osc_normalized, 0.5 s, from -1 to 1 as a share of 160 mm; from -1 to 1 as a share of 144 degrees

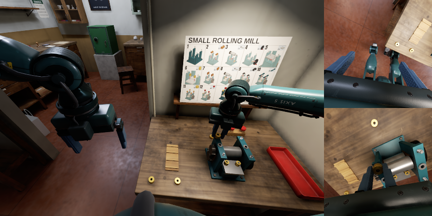R 417 -285 151, 0 0 -100, -39 -92 0, 24. L 330 130 270, -1 0 -100, 0 -100 0, 110. Base. Camera 115 -10 552, 78 -9 -61, -12 -99 0

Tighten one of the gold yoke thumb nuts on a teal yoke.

[0.000, 0.000, 0.000, -0.002, 0.002, -0.420, 1.00, 0.000, 0.000, 0.000, 0.000, 0.000, 0.000, -1.00, 0.000, 0.000, 0.000]
